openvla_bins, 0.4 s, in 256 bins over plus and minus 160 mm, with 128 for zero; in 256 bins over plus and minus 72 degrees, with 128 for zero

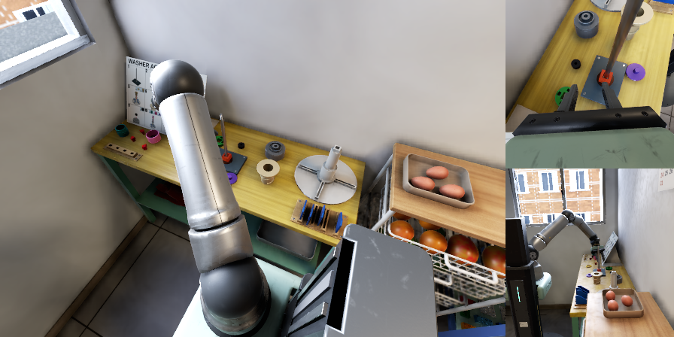R -153 -122 895, 65 47 59, 2 77 -64, 46. Camera 712, 0 -63 -77

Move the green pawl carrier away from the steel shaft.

129 96 143 125 87 91 189
